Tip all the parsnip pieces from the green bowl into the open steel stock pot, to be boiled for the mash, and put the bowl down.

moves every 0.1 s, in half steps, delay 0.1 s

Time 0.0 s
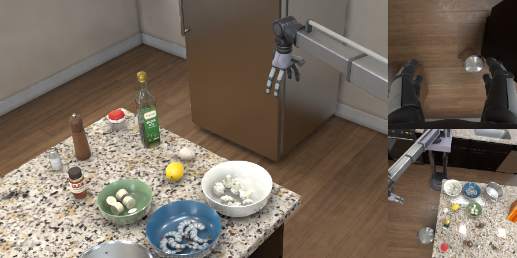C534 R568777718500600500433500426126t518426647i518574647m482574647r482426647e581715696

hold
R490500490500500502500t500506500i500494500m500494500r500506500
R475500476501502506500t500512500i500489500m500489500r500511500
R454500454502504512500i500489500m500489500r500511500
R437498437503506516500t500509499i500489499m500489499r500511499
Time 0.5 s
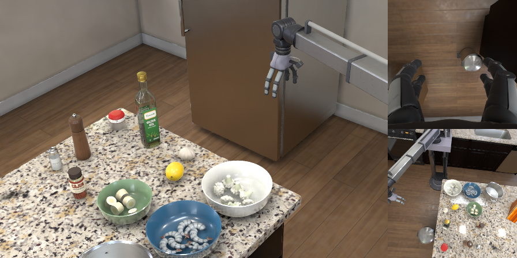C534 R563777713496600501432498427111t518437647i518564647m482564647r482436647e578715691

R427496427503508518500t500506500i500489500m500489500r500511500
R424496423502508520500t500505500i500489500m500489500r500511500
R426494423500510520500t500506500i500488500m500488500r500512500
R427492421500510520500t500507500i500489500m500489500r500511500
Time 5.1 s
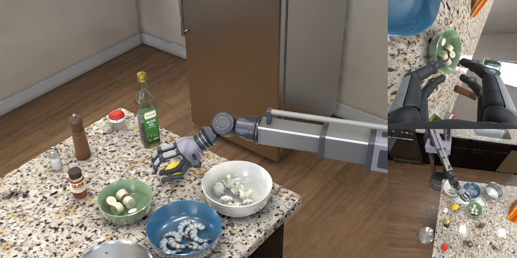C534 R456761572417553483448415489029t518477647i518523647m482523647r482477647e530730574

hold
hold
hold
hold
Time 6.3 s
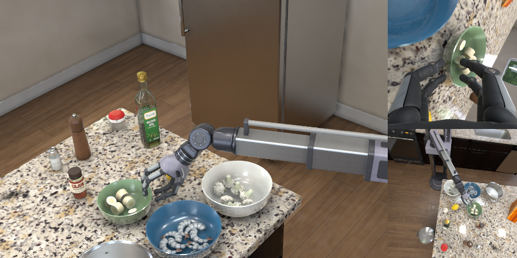C534 R447779569438578490423438489022t518481647i518520647m482520647r482480647e511731568

R491528498504500479500t500505500i500495500m500495500r500505500
R494518499501500485500t500505500i500495500m500495500r500505500
R498510498500500492500t500505500i500495500m500495500r500505500
R498504500t500505500i500495500m500495500r500505500
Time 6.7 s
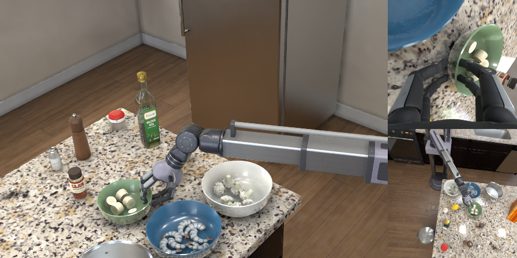C534 R446783569446584491417445488013t518486647i518515647m482515647r482485647e504731568

Rt500505500i500495500m500495500r500505500
Rt500505500i500495500m500495500r500505500
Rt500505500i500495500m500495500r500505500
Rt500503500i500495500m500495500r500505500
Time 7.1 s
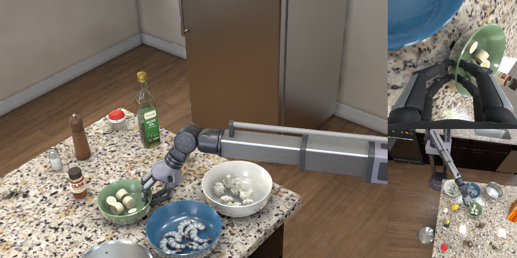C534 R446783569446584492417445488002t518492647i518510647m482510647r482490647e503731568

Rt500506497i500492496m500492496r500508496
Rt500517490i500476486m500476486r500524486
Rt500527483i500463474m500463474r500537474
Rt500529481i500460470m500460470r500541470
Rt500527482
Rt500526483m500461471
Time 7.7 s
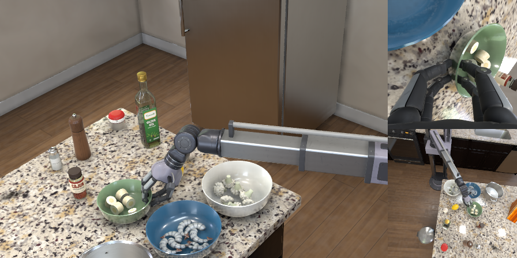C534 R446783569447584492417446487000t519495645i518509646m482507646r482491646e503731568

hold
hold
hold
hold
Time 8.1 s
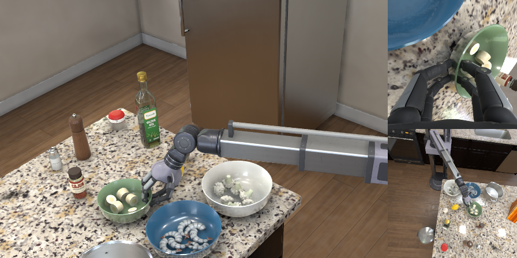C534 R446783569447584492417446487000t519495645i518509646m482507646r482491646e503731568

hold
R502494500
R502484500e506488501
R502468500e506472501
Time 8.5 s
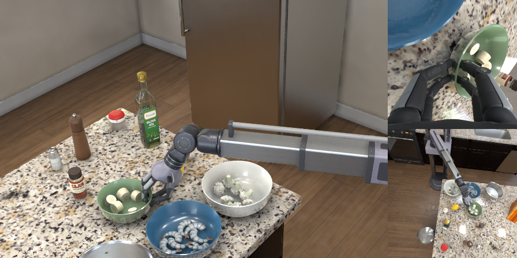C534 R446783569447584492417446487000t519495645i518509646m482507646r482491646e503730568

R500452500e506460501
R500440500e510454500
R502434500499500504500e515454501
R502434500e515454501
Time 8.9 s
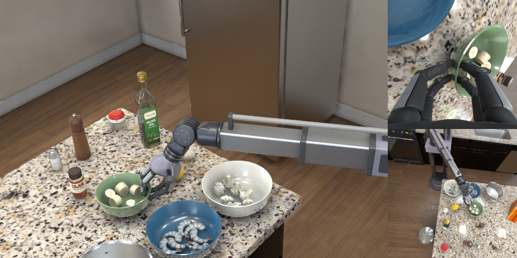C534 R446772569445583491418445488000t519495645i518509646m482507646r482491646e504721568

R502438500t499525484i500459469r500541469e508454500
R500442500e504454499
R500442500e504454499
R502444500r500540470e504454499
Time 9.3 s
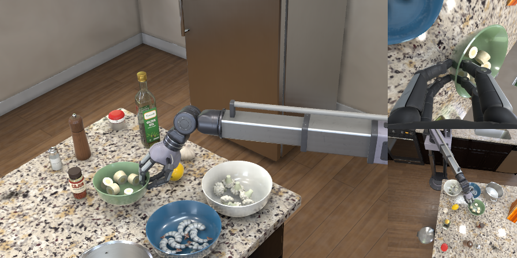C534 R446763569444583491418444488000t518495645i518509646m482507646r482491646e504711568

R502444500e504454499
R502452500e500454498
R500464500502500500500e498464498
hold
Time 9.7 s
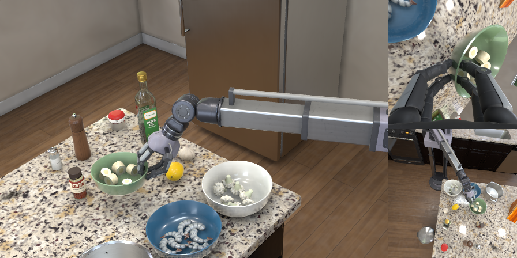C534 R446754569446584491417445488000t518495645i518509646m482507646r482491646e504702568

hold
hold
hold
R502494498
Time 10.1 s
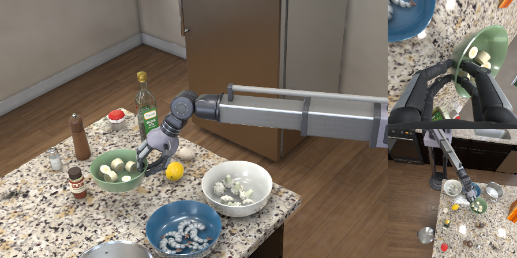C534 R446753569446584492417445487000t518495645i518509646m482507646r482491646e504702568

R501492485499498506500
R499488472500496510500
R495486452501494514500t500524485
R489482435503492516500
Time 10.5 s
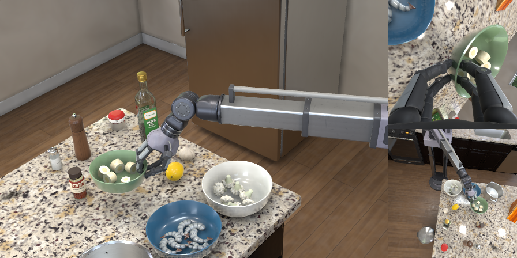C534 R446752565443582491420442486000t518495645i518509646m482507646r482491646e505702563

R485480415507488515500
R481480402513486516500
R479484394519486515500
R480488398525488513500r500541469
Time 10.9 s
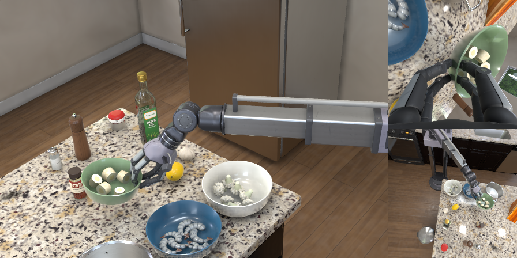C534 R442749547436577491427437475000t519495645i518508646m482507646r482491646e505702545

R482488406529488511500
R483484414533490512500
R485480425535492512500
R490478437537494511500
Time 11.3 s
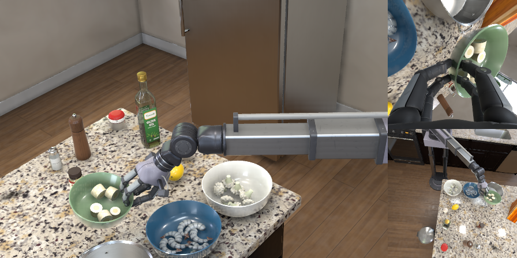C534 R437747528432573503434440455000t519495645i518508646m482507646r482491646e505702523

R495478452536494509500
R497478462536492509500
R497480474536492505500
R498482480537494501500
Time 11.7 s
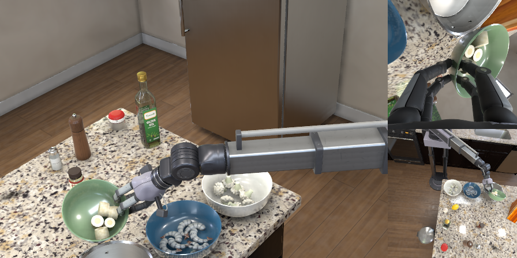C534 R436743519427566518440451437000t519495645i518508646m482507646r482491646e505702508

R500484488536496499500
R502482487538496497500
R502482491538496495500
R502480489536498495500
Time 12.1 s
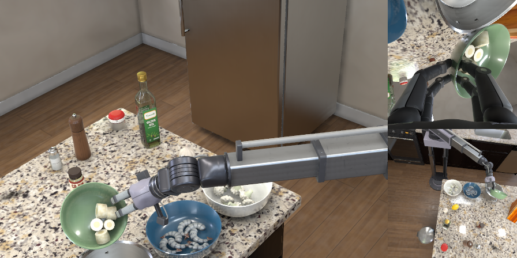C534 R436740517428561533441472424000t519495645i518508646m482507646r482491646e504702498

R500480488535498493500
R500478488535500493500
R501476485533500493500
R501474485533500493500
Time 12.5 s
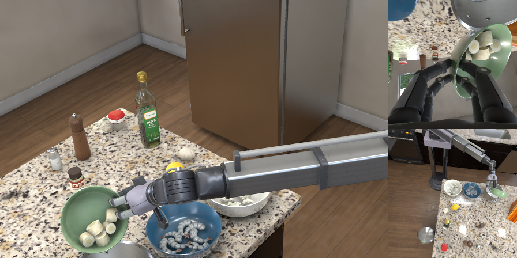C534 R435736515432555548441497420000t519495645i518508646m482507646r482492646e502702488

R503472483533500493500
R502472481533502493500
R502470481531502492500
R500468480531502492500
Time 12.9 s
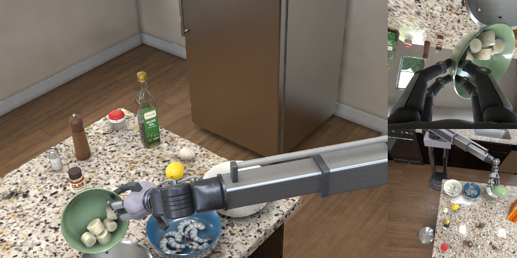C534 R436730512435546561441520422000t519494645i518508646m482507646r482492646e500702478

R500466482531502494500
R500464480531502494500
R502464477531502492500
R502464477531504492500
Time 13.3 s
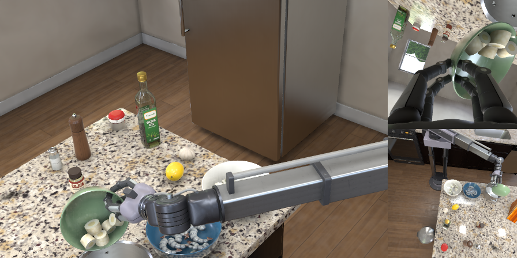C534 R436723508439535571442541430000t519494645i518508645m482507646r482493646e497702469

R501462475529504492500
R501460473531502492500
R501460473531502492500t499524485i501461471m501462471r501539470
R501460473531504492500
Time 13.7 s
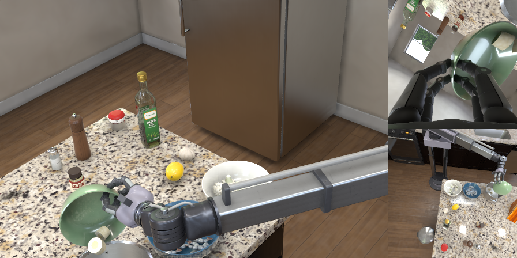C534 R436716503442522579445560442000t519494645i518507645m482507646r482493646e495702461

R500458471531504492500
R499458472531504490500
R500458469531504490500
R500456467531506490500
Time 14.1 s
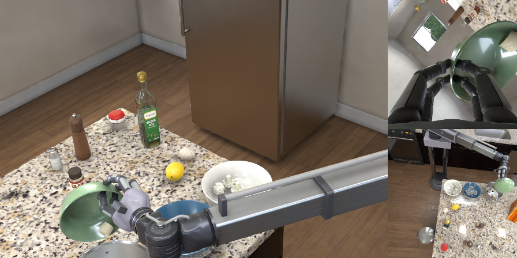C534 R436707497446509584448575459000t518494646i518507645m482507645r482492646e493702453

R500456467531506490500i501462472m501463473r501540469
R498458470529506490500
R499464476525506491500
R498472482517504495500
